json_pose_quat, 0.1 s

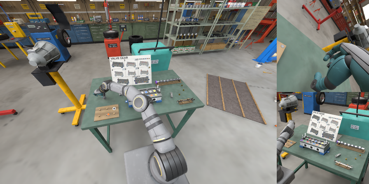R 632 329 61, 21 3 -98, 42 90 12, 21, tips 14 16 91, 14 63 92, 6 36 62. Base. Camera 20 139 652, 69 -18 -70, -24 -97 0
{"arm": {"position": [0.632, 0.329, 0.061], "rotation": [0.098, 0.222, 0.969, 0.039], "gripper": 0.021, "thumb": [0.014, 0.016, 0.091], "index": [0.014, 0.063, 0.092], "middle": [0.006, 0.036, 0.062]}, "base": [0.000, 0.000, 0.000]}

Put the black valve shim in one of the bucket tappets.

{"arm": {"position": [0.604, 0.301, 0.062], "rotation": [0.098, 0.180, 0.977, 0.052]}}
